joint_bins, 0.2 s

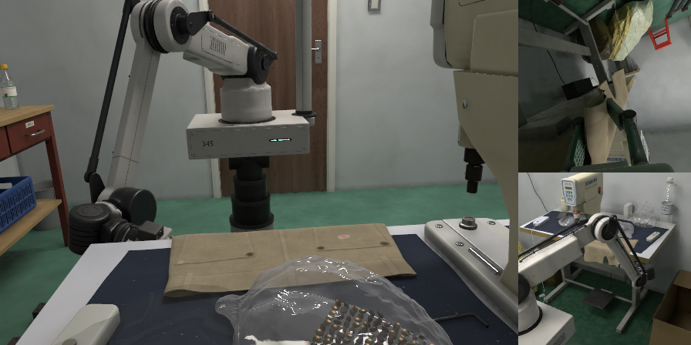R joints 25 77 151 77 97 -81, 769 -81 675, 30 93 -22, -92 34 17, 3. Torso joints 217. Base. Camera 1419 -24 1036, -96 4 -28, 5 100 -4

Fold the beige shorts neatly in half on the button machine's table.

129 116 130 126 129 189 0 128 128 128 128
